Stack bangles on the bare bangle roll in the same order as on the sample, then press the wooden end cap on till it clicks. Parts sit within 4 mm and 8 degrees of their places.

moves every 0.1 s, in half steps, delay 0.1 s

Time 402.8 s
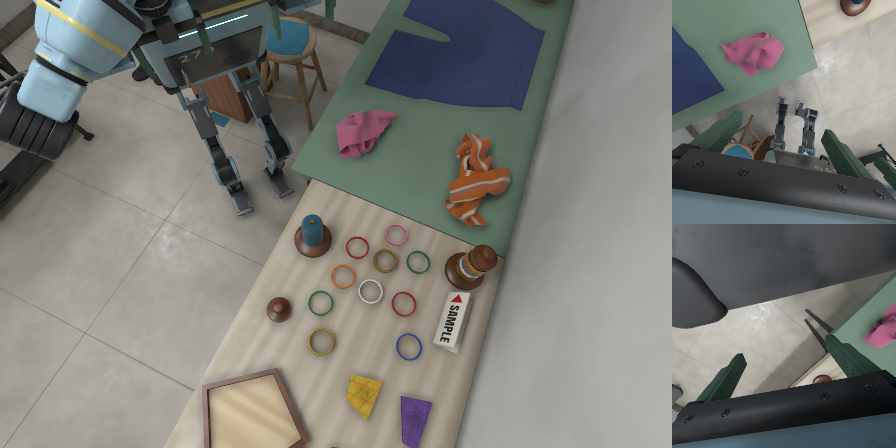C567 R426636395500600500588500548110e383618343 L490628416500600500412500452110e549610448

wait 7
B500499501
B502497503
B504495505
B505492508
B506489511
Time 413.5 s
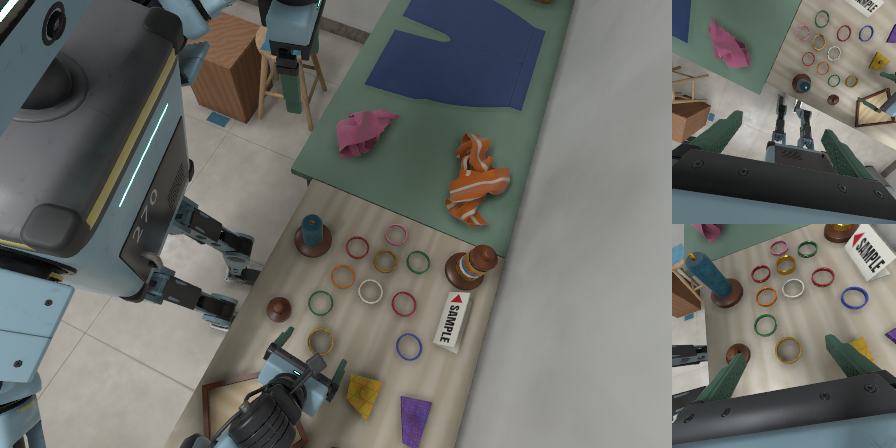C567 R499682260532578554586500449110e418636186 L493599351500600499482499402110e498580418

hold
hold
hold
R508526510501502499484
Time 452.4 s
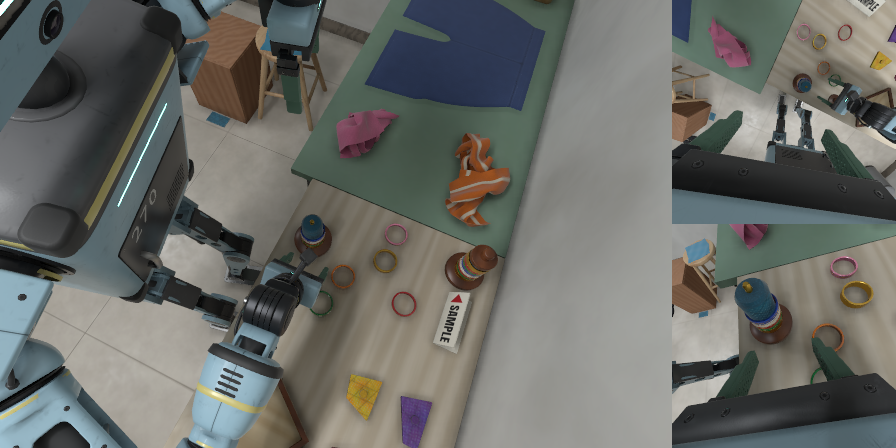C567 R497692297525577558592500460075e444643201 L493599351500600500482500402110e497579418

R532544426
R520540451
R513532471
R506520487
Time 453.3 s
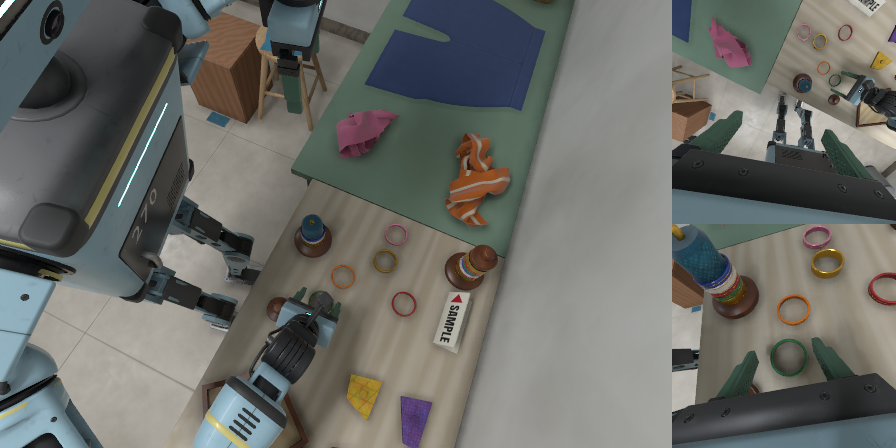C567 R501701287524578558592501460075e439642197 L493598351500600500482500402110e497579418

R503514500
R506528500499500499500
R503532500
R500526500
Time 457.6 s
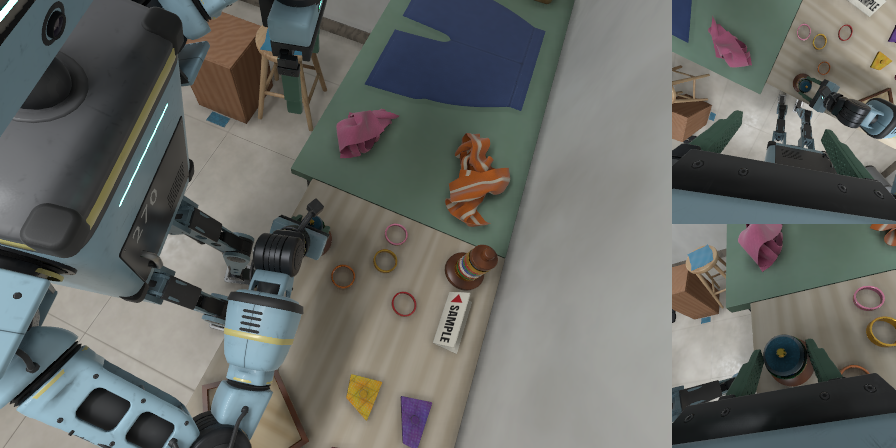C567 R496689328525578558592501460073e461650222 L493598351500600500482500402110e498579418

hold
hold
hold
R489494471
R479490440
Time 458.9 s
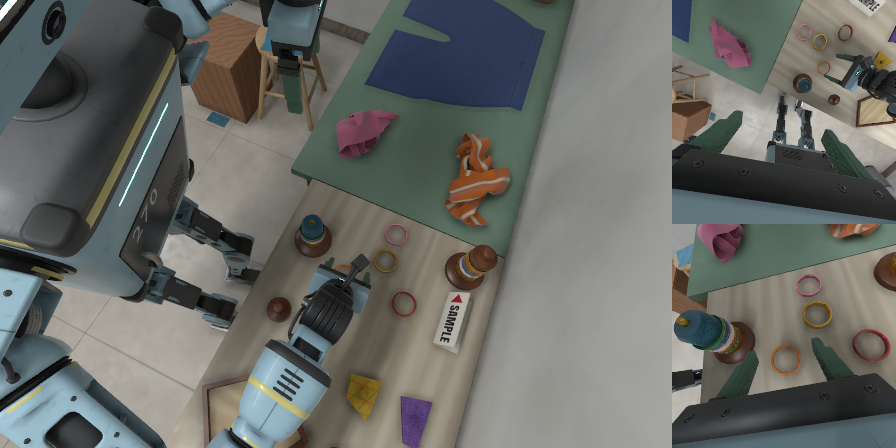C567 R522690299524578558592501460074e458639210 L493598351500600500482500402110e497579418

R600516459
R599520460
R590530463
R575540468
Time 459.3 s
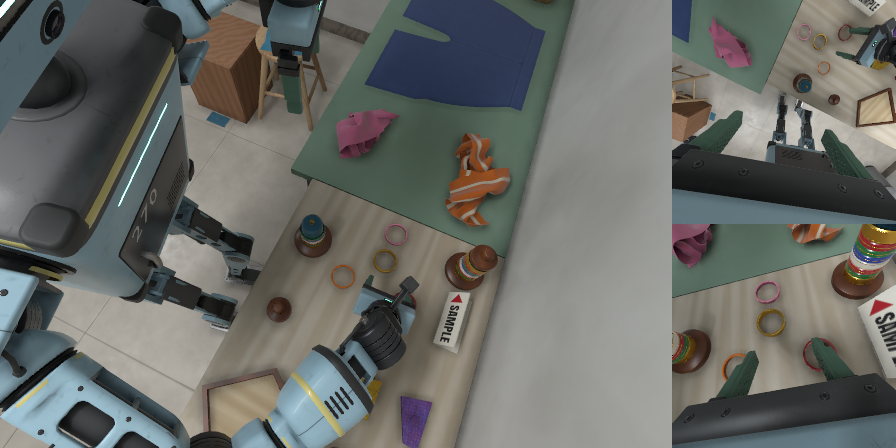C567 R543694291525578558592501460074e465640219 L493598351500600500482500402110e497579418

R551540479
R531532487
R514520494
R506510497
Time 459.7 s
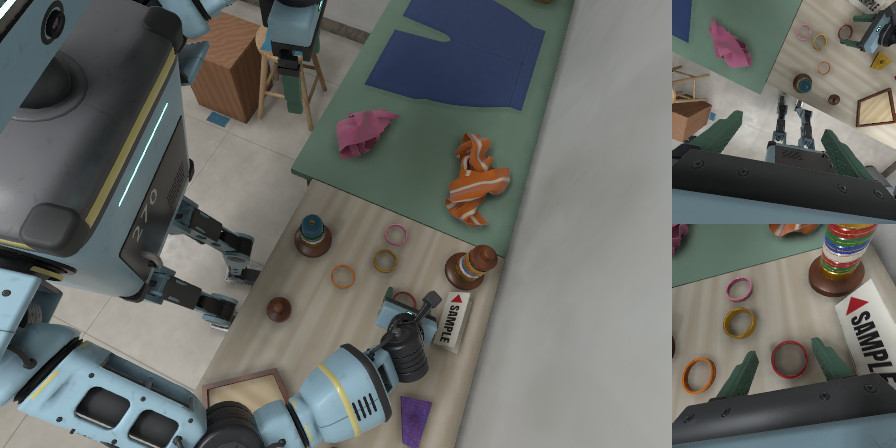C567 R551701287525578558592501460074e468642226 L493598351500600500482500402110e497579418

R503504500499500499500
hold
R500502500
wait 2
R499512499
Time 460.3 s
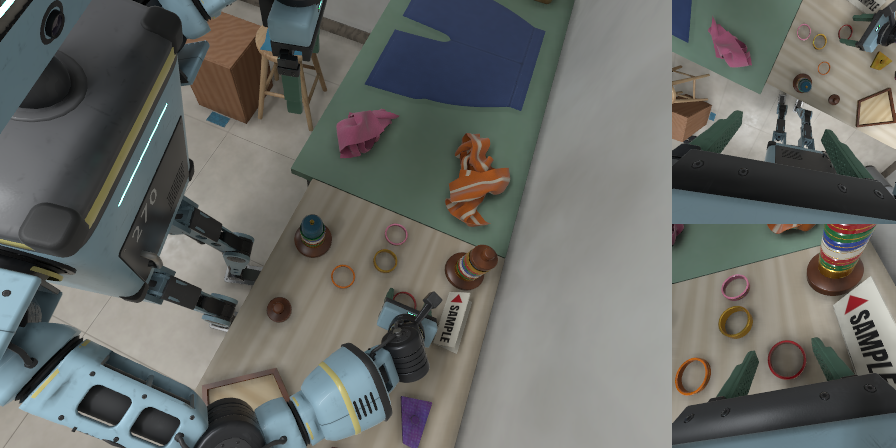C567 R551702287525578557592500460074e468643226 L493598351500600500482500402110e497579418

R499524499
R499526499
R500522500
R500514500
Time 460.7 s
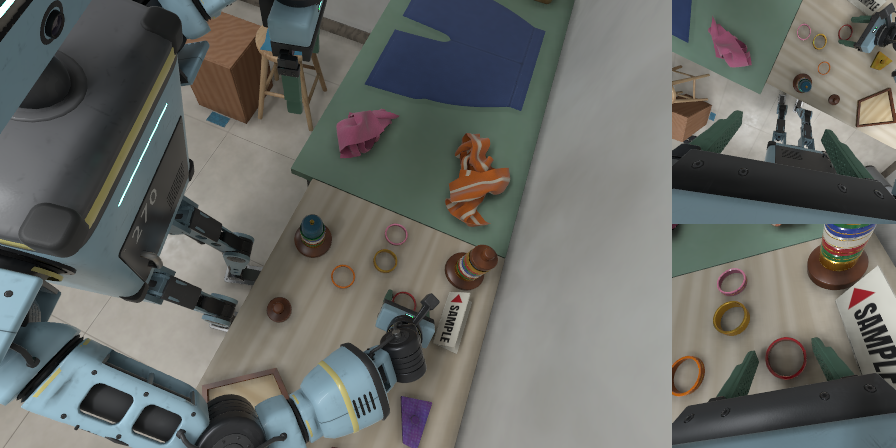C567 R551706287525578557592500460074e468645228 L493599351500600500482500402110e497579418

R500504500
hold
R500500500500500500475
hold
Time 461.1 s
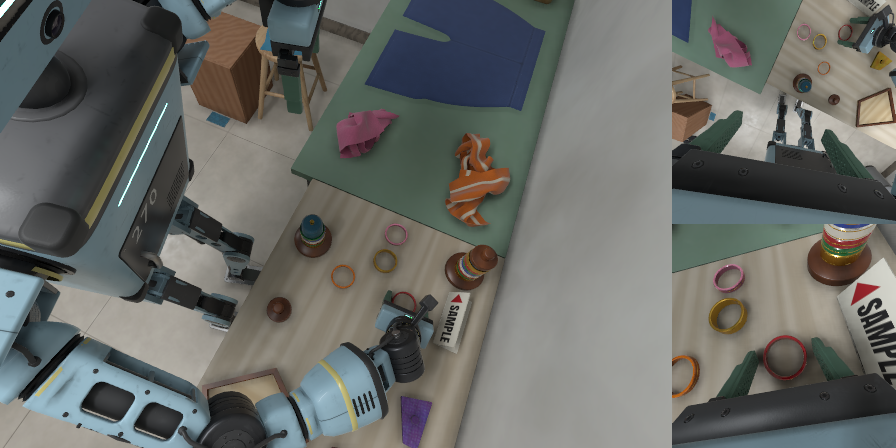C567 R551707287525578557592500460072e468645228 L493598351500600500482500402110e497579418

R500500500
hold
hold
hold
R500472500
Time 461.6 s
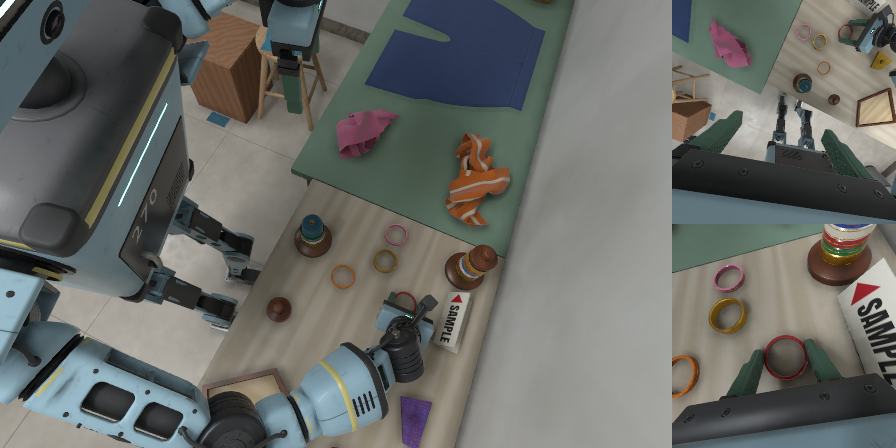C567 R551707287525578557592500460058e468645228 L493599351500600500482500402110e497579418

R496444502
R482426511501500501500
R464426524
R459438530
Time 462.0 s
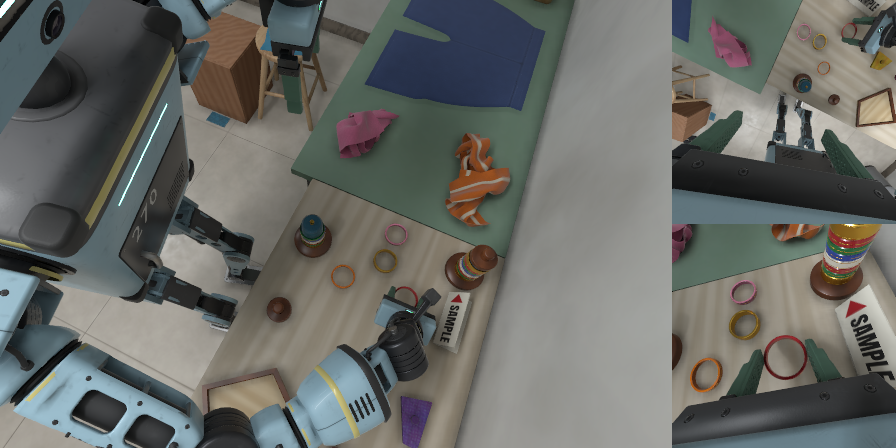C567 R547693290525578558591500459058e467639221 L493598351500600500482500402110e497579418

R460458529
R475480518
hold
hold
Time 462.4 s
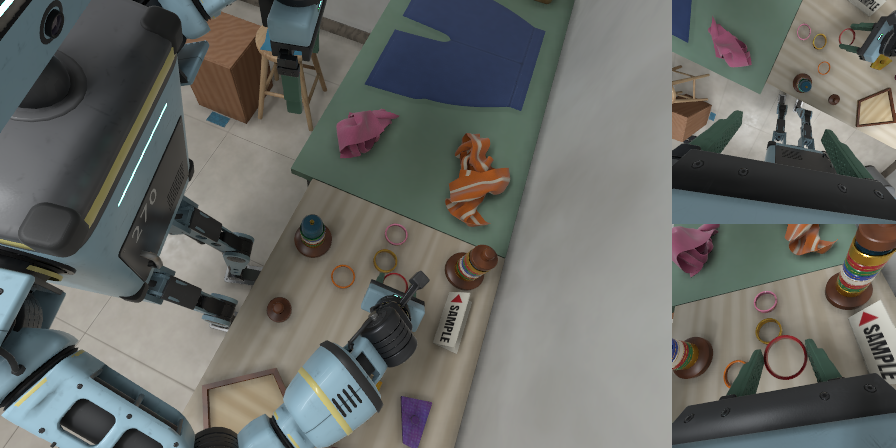C567 R542687293525578558591501460058e466637217 L493599351500600500482500402110e497579418

hold
R475490518
R449480538
R430474550499500499500
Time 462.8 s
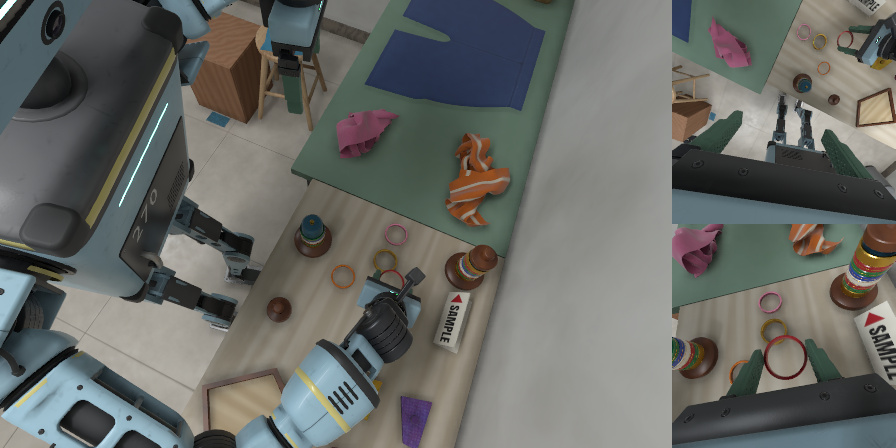C567 R537685297525578558591500460058e465637216 L494598351500600500482500402110e497579418

R419470559e495486485
R416468562
R415468560
R415470560501498501500
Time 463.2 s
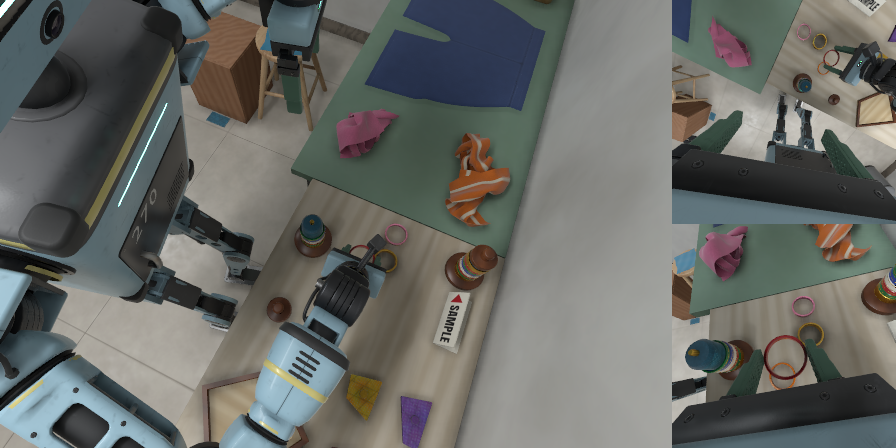C567 R519678311526578557591499459058e464635214 L493598351500600500482500402110e497579418

R414470562
R418478560
R423486557e515508528
R444494541
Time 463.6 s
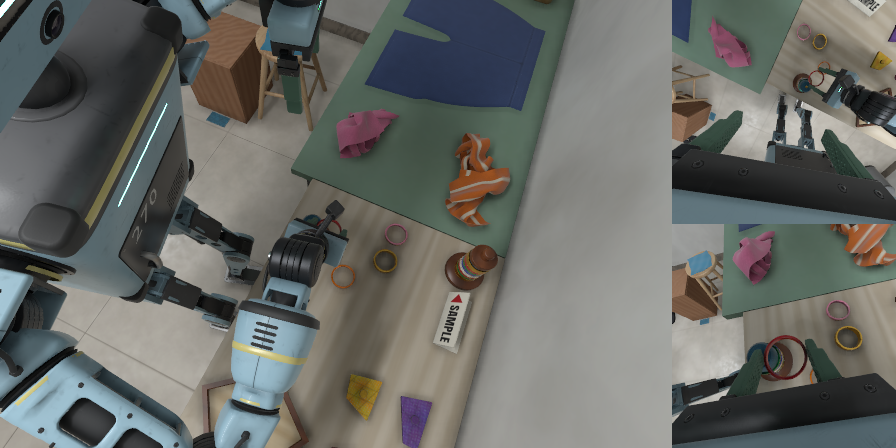C567 R501674324525578558592500460058e466637218 L493598351500600500482500402110e497579418

R467500524
R482504514
R492502506
R496500502
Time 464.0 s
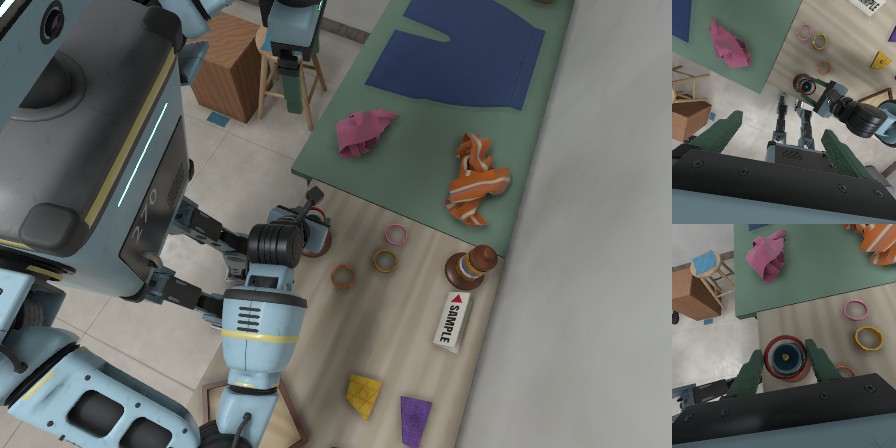C567 R496674327525578558592500460058e467638220 L493598351500600500482500402110e497579418

hold
hold
hold
R503516500
R504532501
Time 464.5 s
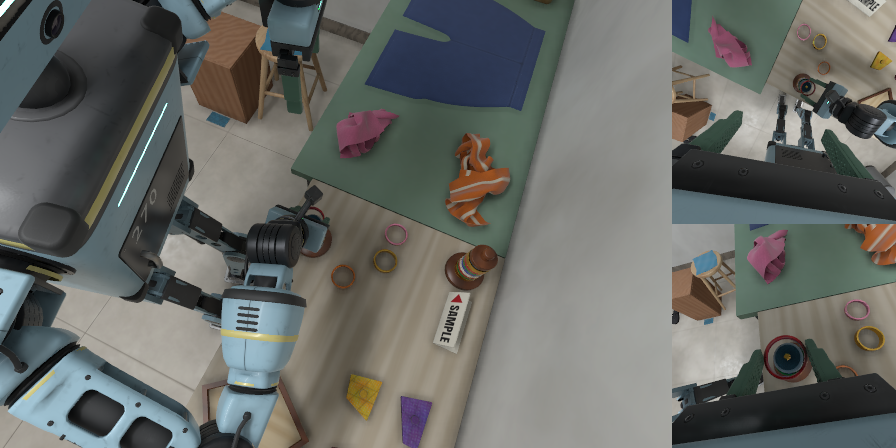C567 R496674327525578558592500460058e467639221 L493598351500600500482500402110e497579418

R503534500
R500532500
R500538500
R500544500499500501517
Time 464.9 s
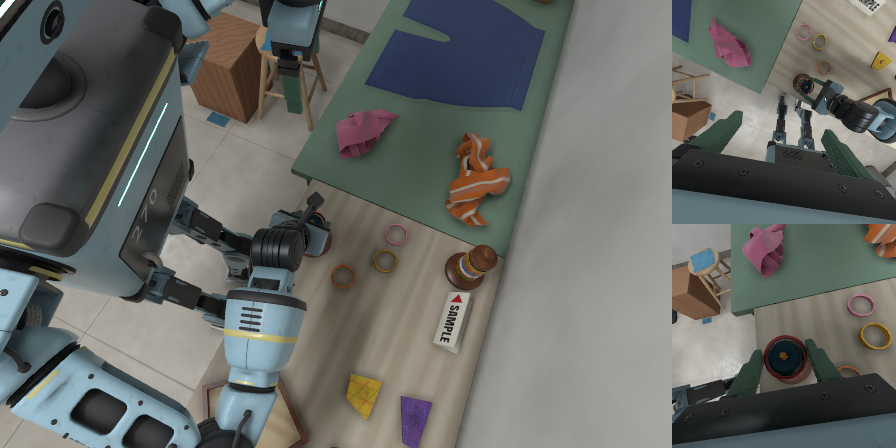C567 R497682328525578558592500460058e465643221 L493598351500600500482500402110e497579418

R500528500
R500510500
hold
hold
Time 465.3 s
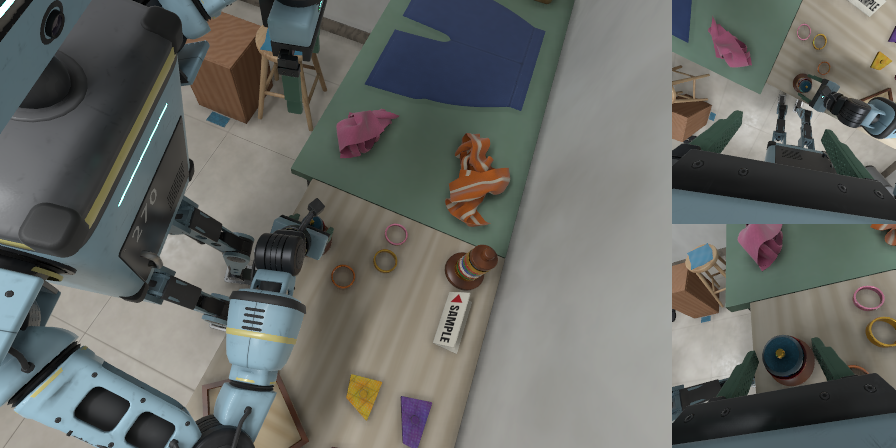C567 R497687328524578557592500460075e464645221 L493598351500600500482500402110e497579418

hold
R490496472
R476492443e469484442
R467492421e453476424
R463492410e438472416
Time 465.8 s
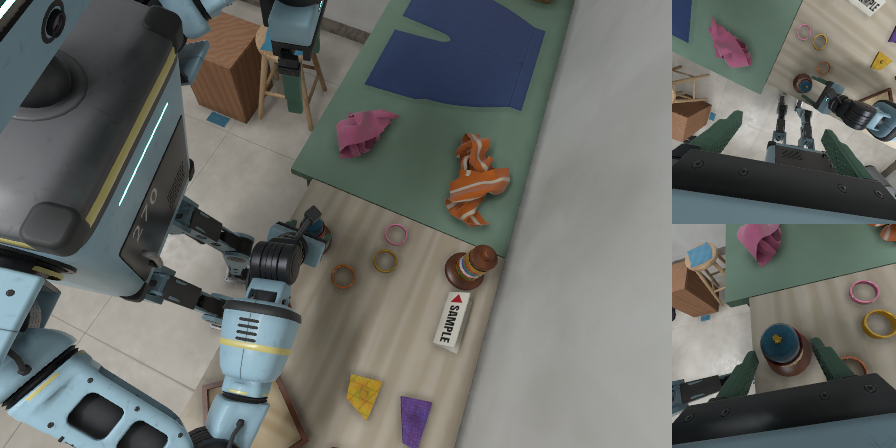C567 R492686317525578557592500460075e458642211 L493599351500600500482500402110e497579418

R472492406e433466417
R489496417e442466433
R535504456500500500500e485478475
R581514501e532494521
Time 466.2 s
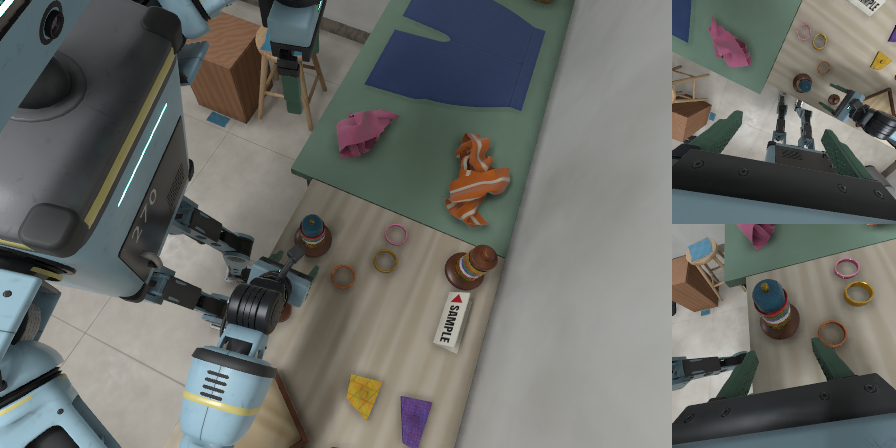C567 R489685301525578557592500460075e447636198 L493598351500600500482500402110e497579418

R602518525e556502546
R603516529e556502551
R602516528e555504556
R600516527e552504559
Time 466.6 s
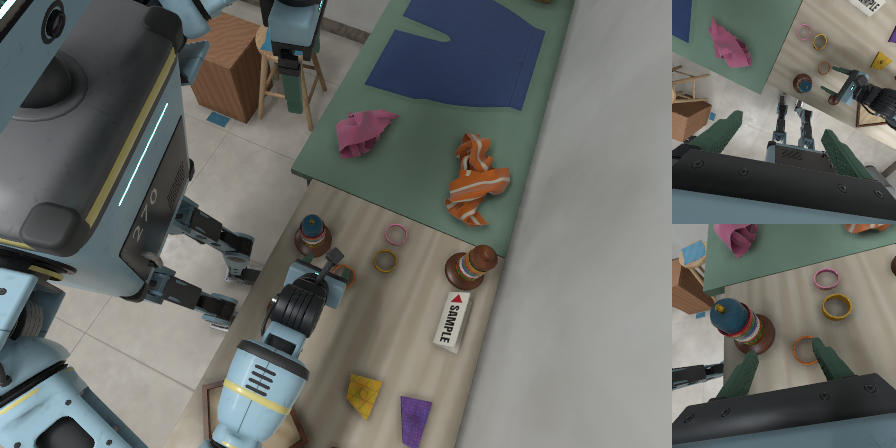C567 R514688306524578558592501460075e460636209 L494598351500600500482500402110e497579418

R597520527e548506560
R597522527501502499500
R586532524
R570542521
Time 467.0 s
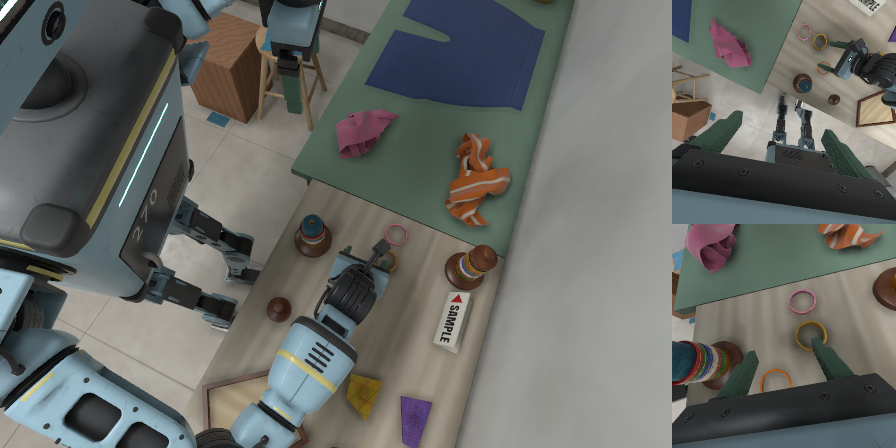C567 R534694312525577558592501460075e469638223 L494598351500600500482500402110e498579418

R544540514
R526528507
R513518504
R506510500
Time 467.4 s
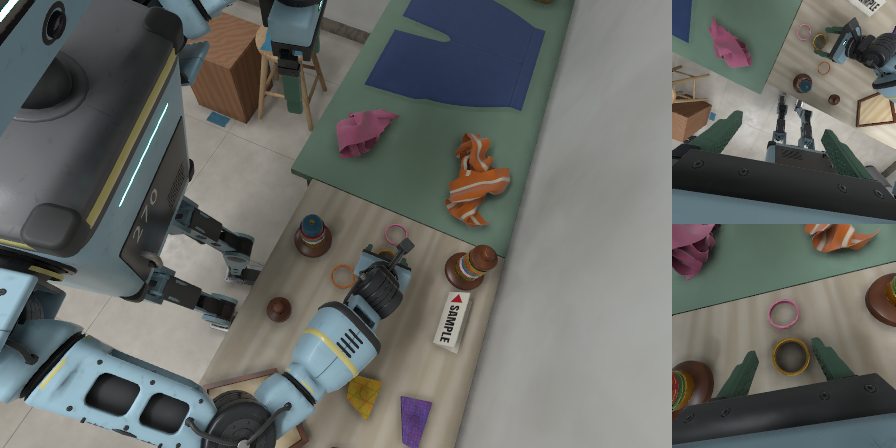C567 R541700314525578558592501460075e471642231 L493598351500600500482500402110e498579418

R503504500
hold
hold
hold
R500514500499500499500
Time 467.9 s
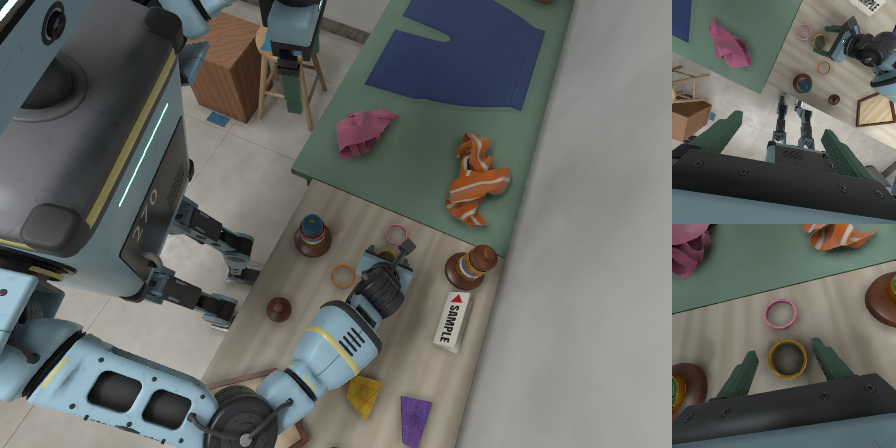C567 R541701314525577558592501460075e471642231 L493598351500600500482500402110e498579418

R500526497
R499528499
R501522499
R500514500
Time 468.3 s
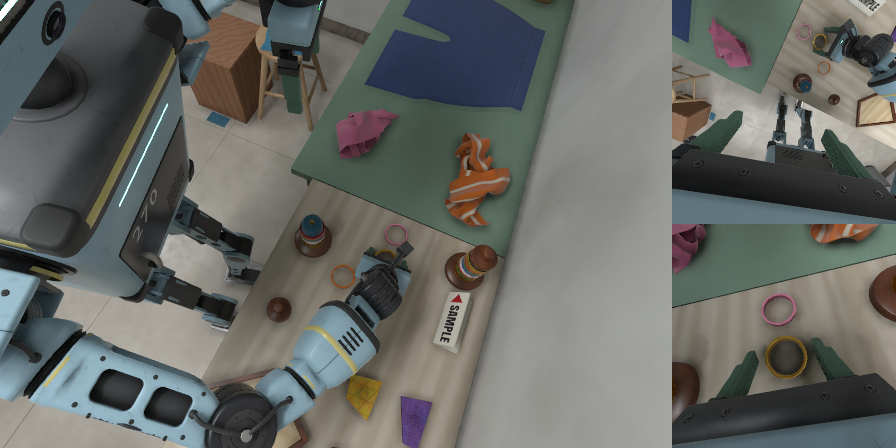C567 R541705313525578558592500460075e471644233 L493598351500600500482500402110e498579418

hold
hold
R500500500500500500475
hold
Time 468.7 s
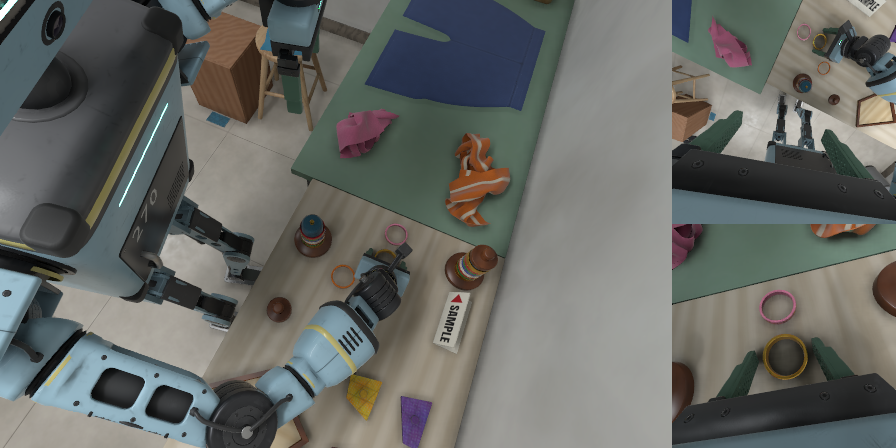C567 R541707313525578558592500460073e471645233 L493598351500600500482500402110e498579418

hold
hold
hold
hold
R500470500
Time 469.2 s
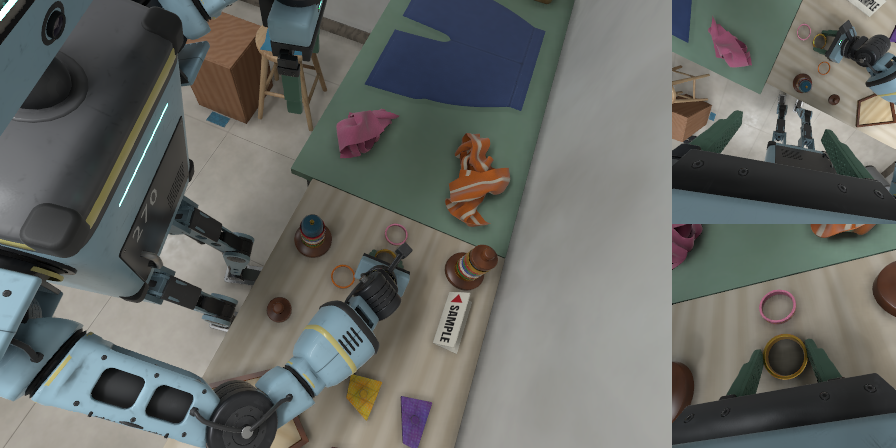C567 R541707313525578558592500460058e471645233 L493598351500600500482500402110e498579418

R496440502
R479422505
R455420513
R436426520
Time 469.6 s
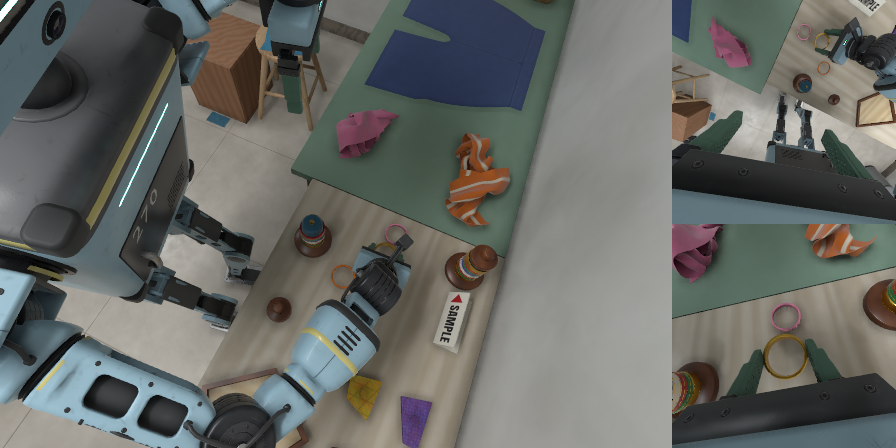C567 R537691315526578558591499460058e471637227 L493598351500600500482500402110e498579418

R422438523
R418442525e494474471
R416444526501498501500e496474478
R413454526
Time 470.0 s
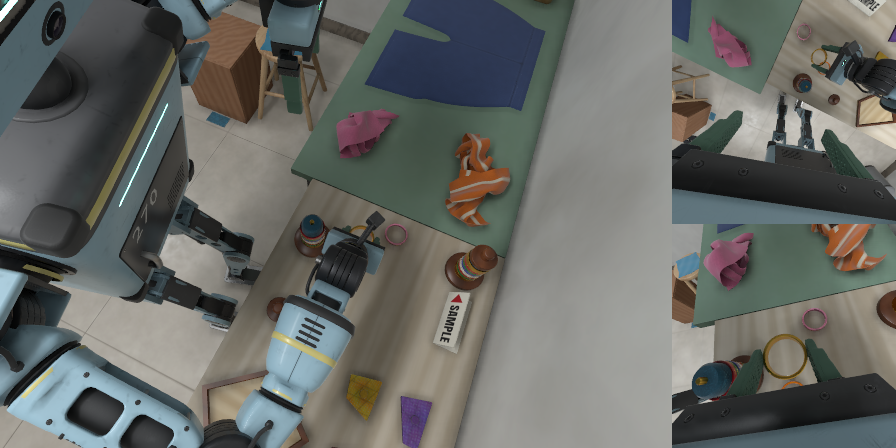C567 R517677321526577558592500460058e470632220 L493598351500600500482500402110e498579418

R409464528
R413480526
R427494523
R450502516
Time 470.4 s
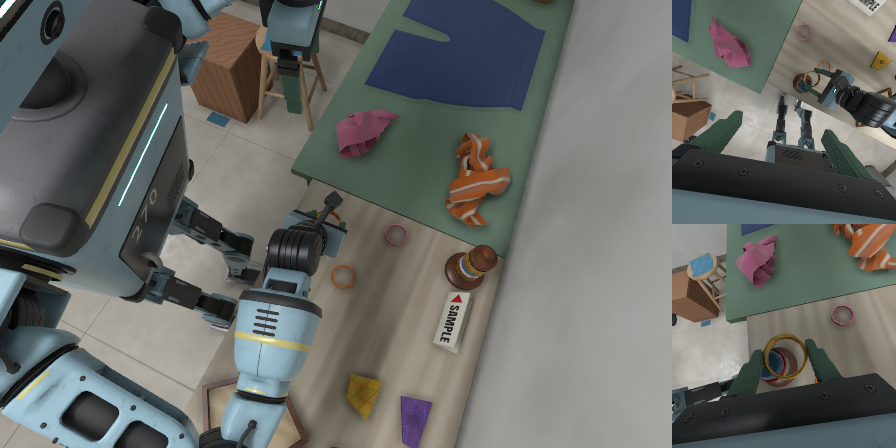C567 R501673326526577558592500460058e469633219 L493599351500600500482500402110e497579418

R471504508
R486502503
R494500503
R497500503
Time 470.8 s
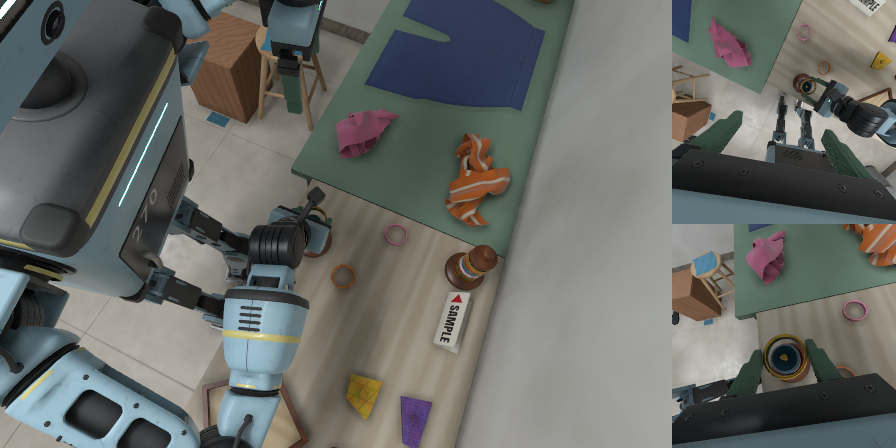C567 R497674327525577558592500460058e468634220 L493598351500600500482500402110e497579418

hold
hold
hold
R499514501
R497528503e497510503
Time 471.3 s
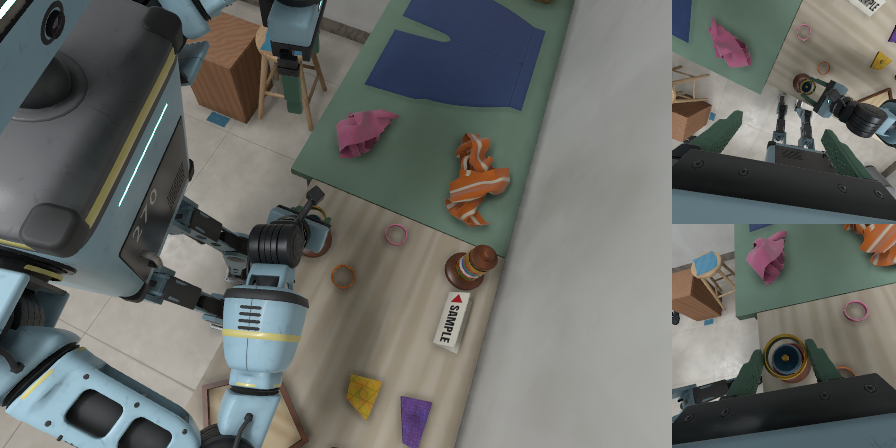C567 R497675328525578558592500460058e468635220 L493598351500600500482500402110e497579418

R496530502
R500526500
R500530500
R500532500501500501517
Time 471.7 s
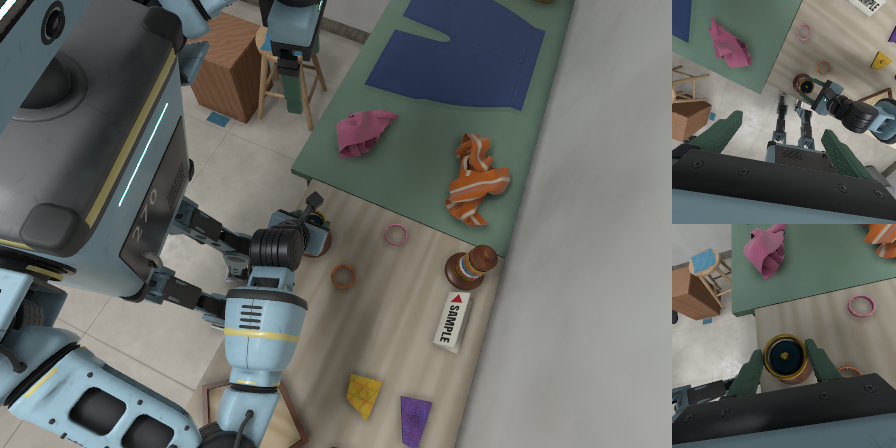C567 R496681328525578558592500460058e467638220 L493598351500600500482500402110e497579418

R500520500
hold
hold
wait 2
R488496475499500499500
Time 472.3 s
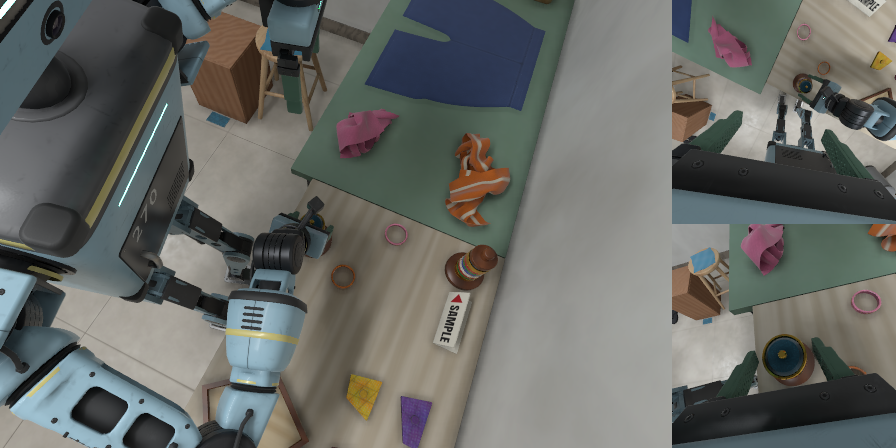C567 R496684328525577558592501460075e466640220 L493598351500600500482500402110e497579418

R476492446
R467492424e454478428
R462498411e441474419
R461512410e429480421
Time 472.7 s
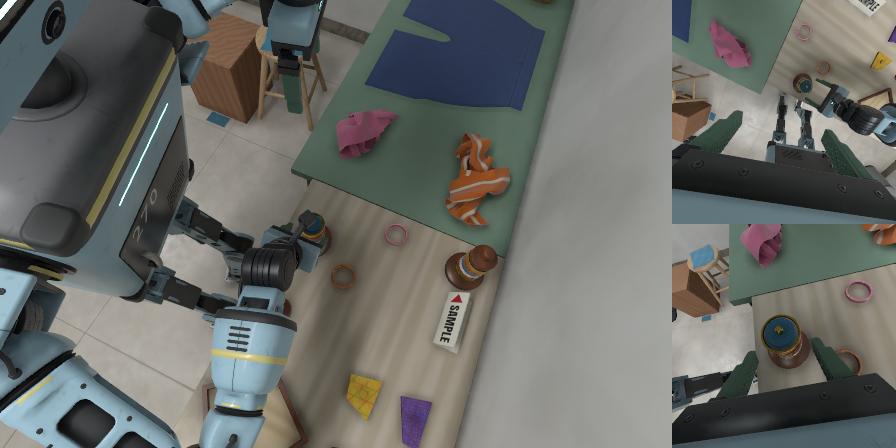C567 R491683315525577558592500460075e457636206 L493598351500600500482500402110e498579418

R462528414e422486431
R464536415499500501500e419484437
R467538418e421482447
R470540426e429484456
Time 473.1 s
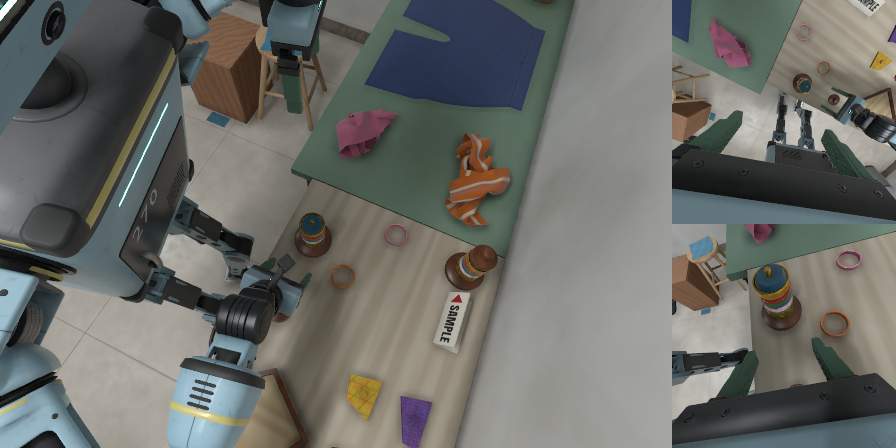C567 R483689296525578557592500460075e439632192 L493598351500600500482500402110e497579418

R473538440e442486469
R481530458
R490520475
R495514487
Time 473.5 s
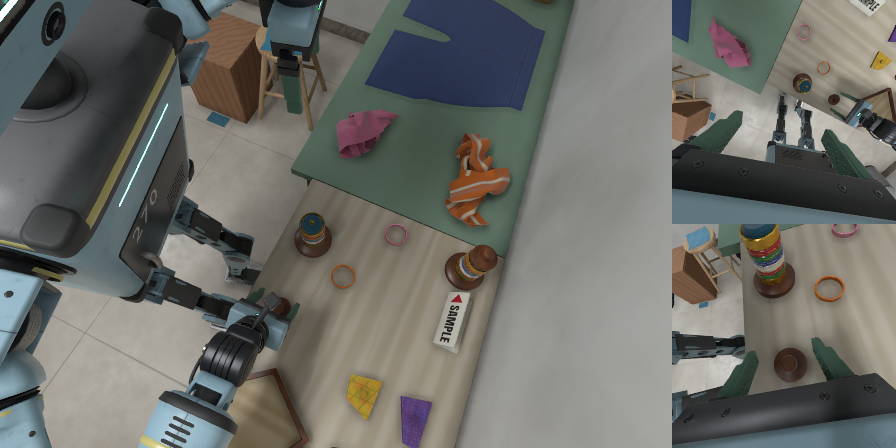C567 R478696284525578557592500460075e429630187 L493598351500600500482500402110e498579418

R498506496
R500502497
hold
hold
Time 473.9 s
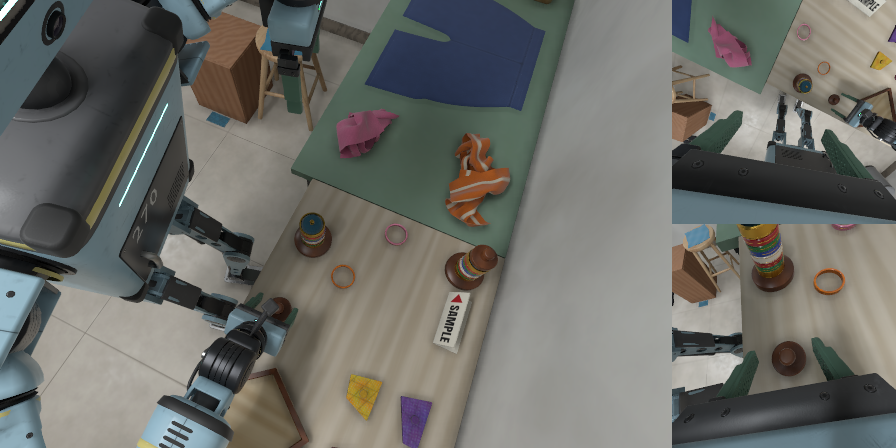C567 R477697283525578557592500460075e429630187 L493598351500600500482500402110e498579418

hold
R501514501
R503530503
R501536501
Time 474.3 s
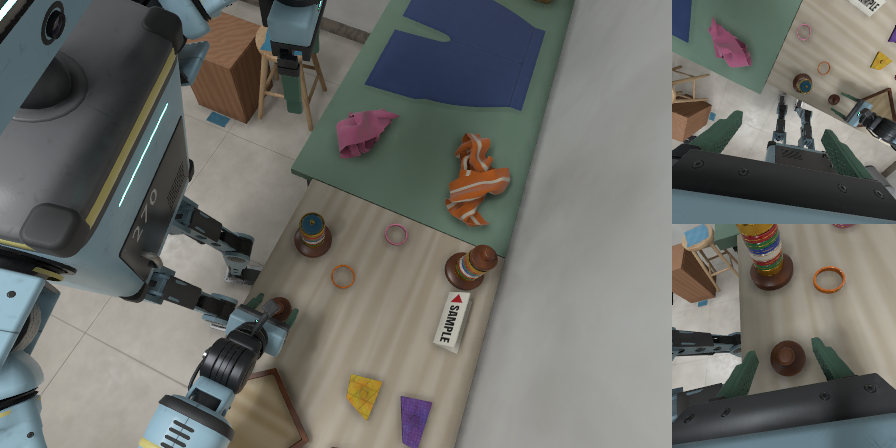C567 R477700283525578557592500460075e429632188 L493598351500600500482500402110e498579418

R501532501
R500530500
R500524500
R500514500
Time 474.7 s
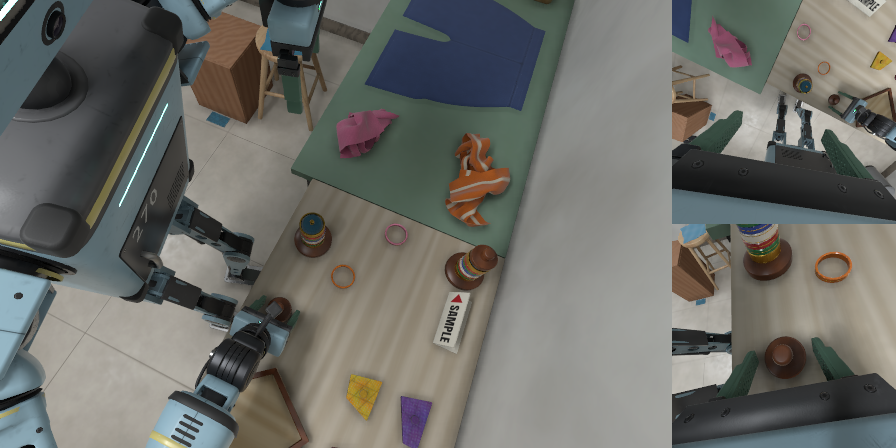C567 R478707283525578557592500460075e430635189 L493598351500600500482500402110e498579418

hold
hold
R500500500500500500470
hold
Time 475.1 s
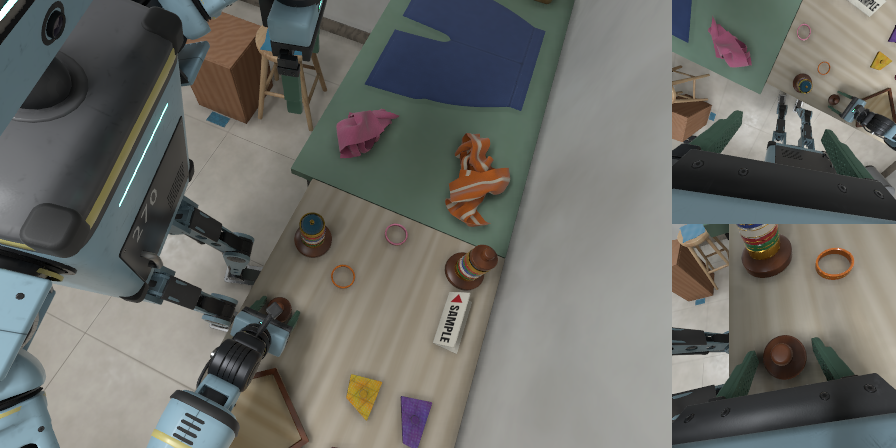C567 R478708283525578557592500460060e430635189 L493598351500600500482500402110e498579418

hold
hold
hold
hold
R500468500
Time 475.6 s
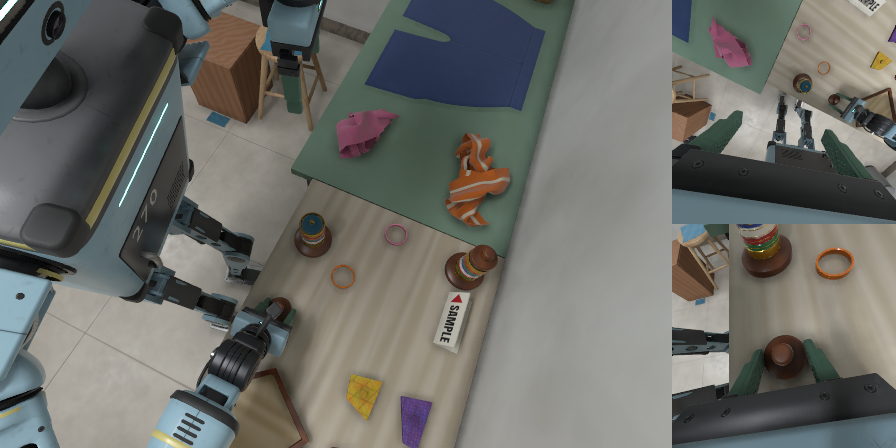C567 R478708283525578557592500460055e430635189 L493598351500600500482500402110e498579418

R502436504
R509420522e521470498
R517418543501500501500
R527426563
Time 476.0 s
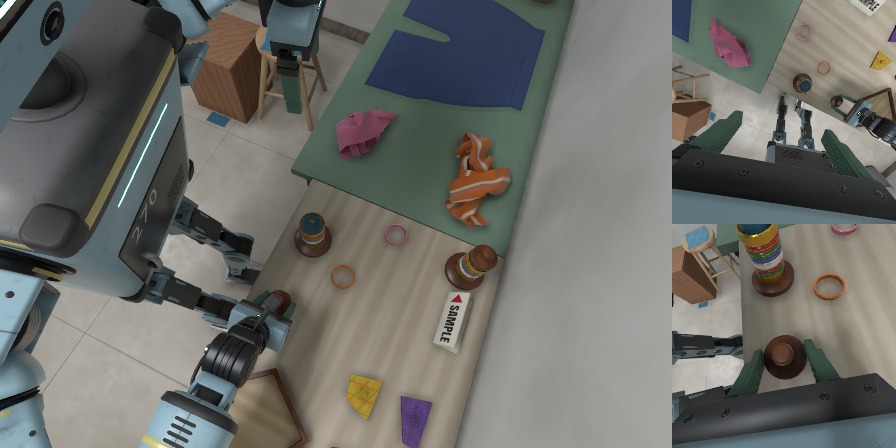C567 R480692288525578558592500460055e434630189 L493598351500600500482500402110e497579418

R532434575
R533438579e586502551
R533442579e586496557
R533452582e582498564
